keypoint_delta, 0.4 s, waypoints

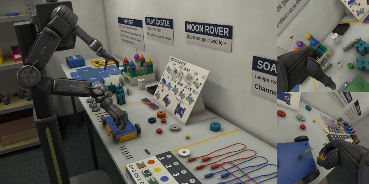R -137 568 1085, 0 100 0, 85 0 -52, 11, tips 13 28 104, 19 51 105, 4 52 105, -8 35 47, -18 35 43. L -245 489 1876, 0 100 0, -98 0 -21, 81, tips 13 10 103, 18 -89 104, 3 -90 105, -11 -90 102, -24 -88 86. Base. Camera 1451, -3 35 94, 100 9 0

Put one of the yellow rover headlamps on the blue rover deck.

R482502514510501495488501503t500510497i500495498m501494498r500500500l500499501 L500500499500500502500500503 B500500500
